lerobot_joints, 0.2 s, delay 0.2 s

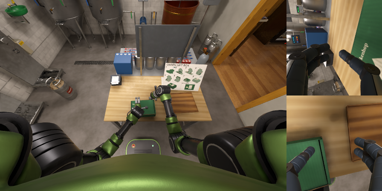R joints -10 3 100 24 -86 96, 529 -133 139, 25 -23 -94, 0 -97 24, 80, tips 0 -49 146, 12 48 146, -12 48 146. L joints -37 -11 106 -16 -75 42, 501 48 155, 91 5 -42, -42 -3 -91, 18, tips 0 18 146, 12 -17 147, -12 -17 146. Torso joints 758. Base. Camera 99 0 947, 50 0 -87, -1 -100 0
{"right_j1.pos": -10.1, "right_j2.pos": 2.8, "right_j3.pos": 99.9, "right_j4.pos": 24.2, "right_j5.pos": -86.0, "right_j6.pos": 95.6, "right_grip.pos": 63, "right_thumb_x.pos": 0.0, "right_thumb_y.pos": -48.9, "right_thumb_z.pos": 145.9, "right_index_x.pos": 11.5, "right_index_y.pos": 47.6, "right_index_z.pos": 146.4, "right_middle_x.pos": -11.5, "right_middle_y.pos": 47.8, "right_middle_z.pos": 146.5, "left_j1.pos": -36.6, "left_j2.pos": -11.3, "left_j3.pos": 105.6, "left_j4.pos": -16.4, "left_j5.pos": -75.0, "left_j6.pos": 41.5, "left_grip.pos": 14, "left_thumb_x.pos": 0.0, "left_thumb_y.pos": 18.2, "left_thumb_z.pos": 145.5, "left_index_x.pos": 11.5, "left_index_y.pos": -17.3, "left_index_z.pos": 146.7, "left_middle_x.pos": -11.5, "left_middle_y.pos": -16.9, "left_middle_z.pos": 146.4, "t1.pos": 758.1, "forward.pos": 0.0, "left.pos": 0.0, "turn_left.pos": 0.0}

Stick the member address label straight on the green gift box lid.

{"right_j1.pos": -10.1, "right_j2.pos": 2.9, "right_j3.pos": 99.9, "right_j4.pos": 24.1, "right_j5.pos": -86.1, "right_j6.pos": 95.6, "right_grip.pos": 63, "right_thumb_x.pos": 0.0, "right_thumb_y.pos": -48.9, "right_thumb_z.pos": 145.9, "right_index_x.pos": 11.5, "right_index_y.pos": 47.6, "right_index_z.pos": 146.1, "right_middle_x.pos": -11.5, "right_middle_y.pos": 48.1, "right_middle_z.pos": 146.5, "left_j1.pos": -17.1, "left_j2.pos": -9.5, "left_j3.pos": 98.7, "left_j4.pos": -12.2, "left_j5.pos": -61.5, "left_j6.pos": 24.3, "left_grip.pos": 21, "left_thumb_x.pos": 0.0, "left_thumb_y.pos": 22.4, "left_thumb_z.pos": 144.9, "left_index_x.pos": 11.5, "left_index_y.pos": -21.2, "left_index_z.pos": 146.4, "left_middle_x.pos": -11.5, "left_middle_y.pos": -21.3, "left_middle_z.pos": 146.1, "t1.pos": 758.1, "forward.pos": 0.1, "left.pos": 0.0, "turn_left.pos": 0.0}
